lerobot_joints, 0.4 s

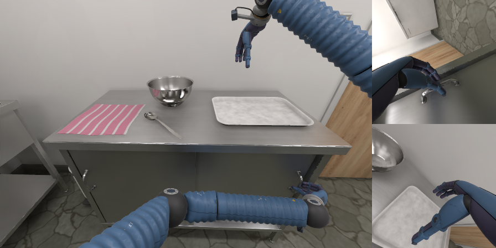R joints 106 35 -63 86 -115 96 -137, 863 -211 1157, 0 0 -100, 100 0 0, 116, tips 15 -27 139, 23 111 142, 6 111 142, -11 111 137. L joints 66 -16 -92 75 -7 -54 2, 649 -511 631, 88 0 -47, 0 100 0, 27, tips 15 -21 145, 23 -63 142, 6 -63 142, -10 -62 137. Torso joints 222. Camera 163 -2 1283, 85 4 -53, 4 -100 -1
{"right_j1.pos": 106.3, "right_j2.pos": 35.5, "right_j3.pos": -62.8, "right_j4.pos": 85.7, "right_j5.pos": -115.0, "right_j6.pos": 96.1, "right_j7.pos": -137.1, "right_grip.pos": 100, "right_thumb_x.pos": 15.0, "right_thumb_y.pos": -27.0, "right_thumb_z.pos": 138.7, "right_index_x.pos": 23.1, "right_index_y.pos": 110.7, "right_index_z.pos": 142.2, "right_middle_x.pos": 6.1, "right_middle_y.pos": 111.0, "right_middle_z.pos": 142.1, "right_ring_x.pos": -10.6, "right_ring_y.pos": 111.5, "right_ring_z.pos": 137.5, "left_j1.pos": 65.6, "left_j2.pos": -15.9, "left_j3.pos": -92.0, "left_j4.pos": 75.1, "left_j5.pos": -7.0, "left_j6.pos": -54.2, "left_j7.pos": 2.3, "left_grip.pos": 23, "left_thumb_x.pos": 15.3, "left_thumb_y.pos": -20.9, "left_thumb_z.pos": 144.6, "left_index_x.pos": 22.9, "left_index_y.pos": -62.6, "left_index_z.pos": 142.0, "left_middle_x.pos": 5.8, "left_middle_y.pos": -62.6, "left_middle_z.pos": 141.9, "left_ring_x.pos": -10.3, "left_ring_y.pos": -62.1, "left_ring_z.pos": 137.5, "t1.pos": 222.1}

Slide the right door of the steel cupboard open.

{"right_j1.pos": 106.4, "right_j2.pos": 35.5, "right_j3.pos": -62.8, "right_j4.pos": 85.7, "right_j5.pos": -115.0, "right_j6.pos": 96.1, "right_j7.pos": -137.2, "right_grip.pos": 100, "right_thumb_x.pos": 15.0, "right_thumb_y.pos": -27.0, "right_thumb_z.pos": 138.7, "right_index_x.pos": 23.1, "right_index_y.pos": 110.7, "right_index_z.pos": 142.2, "right_middle_x.pos": 6.1, "right_middle_y.pos": 110.9, "right_middle_z.pos": 142.1, "right_ring_x.pos": -10.6, "right_ring_y.pos": 111.5, "right_ring_z.pos": 137.5, "left_j1.pos": 65.7, "left_j2.pos": -14.8, "left_j3.pos": -91.7, "left_j4.pos": 75.5, "left_j5.pos": -6.8, "left_j6.pos": -53.3, "left_j7.pos": 2.0, "left_grip.pos": 2, "left_thumb_x.pos": 16.4, "left_thumb_y.pos": -43.5, "left_thumb_z.pos": 143.9, "left_index_x.pos": 21.4, "left_index_y.pos": -52.3, "left_index_z.pos": 138.5, "left_middle_x.pos": 5.8, "left_middle_y.pos": -57.5, "left_middle_z.pos": 139.9, "left_ring_x.pos": -10.3, "left_ring_y.pos": -58.7, "left_ring_z.pos": 137.5, "t1.pos": 221.9}
